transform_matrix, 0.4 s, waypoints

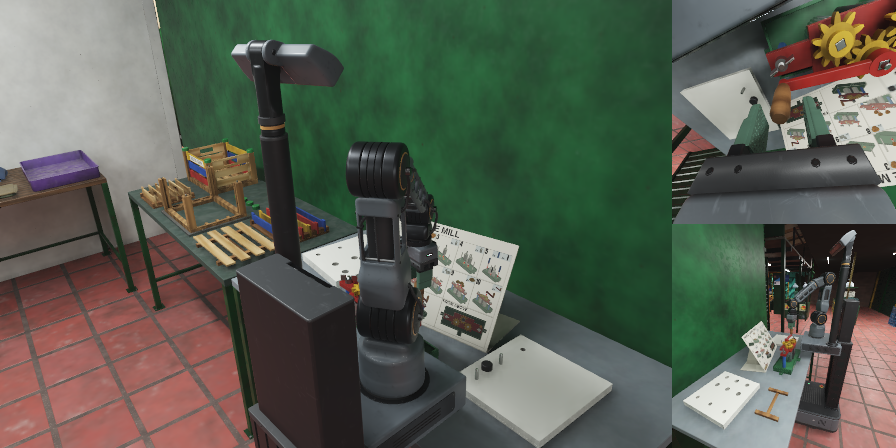R 273 126 261, 0 0 -100, 18 98 0, 44. Base. Camera -557 -663 918, 55 73 -40, 78 -62 -7
matrix: -0.984 0.178 -0.004 0.273 0.178 0.984 0.001 0.126 0.004 0.000 -1.000 0.261; gripper: 0.044
base: 0.000 0.000 0.000

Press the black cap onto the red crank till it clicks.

matrix: -0.932 0.362 -0.010 0.279 0.363 0.932 0.001 0.115 0.010 -0.002 -1.000 0.295
